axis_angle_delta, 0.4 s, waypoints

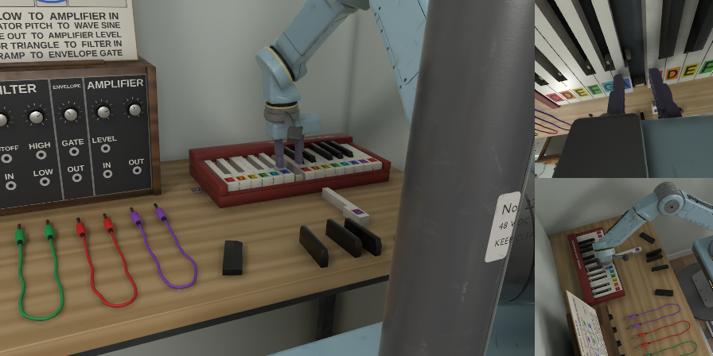R 647 -92 62, 0 -7 -100, 0 -100 7, 31. Camera -220 361 415, 84 -41 -37, -42 -91 4

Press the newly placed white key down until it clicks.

position: 0.0 -0.5 -1.4; rotation: -0.99 -0.11 0.00 1.4
